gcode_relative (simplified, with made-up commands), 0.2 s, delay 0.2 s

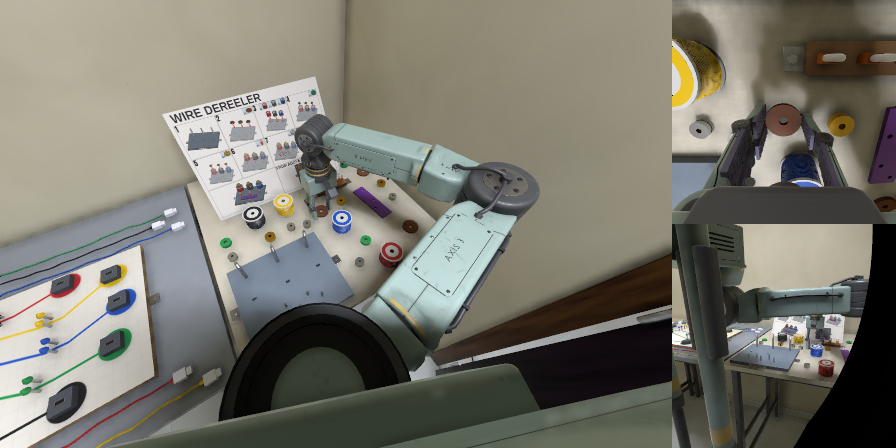R 687 -43 798, 0 0 -100, 36 -93 0, 44. Base. Head -10 54. Camera 228 -12 1338, 58 -10 -81, -17 -99 0

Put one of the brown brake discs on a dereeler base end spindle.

G91 G1 X0.1 Y0.2 Z7.7 A0.0 B0.0 C0.0 S37.8
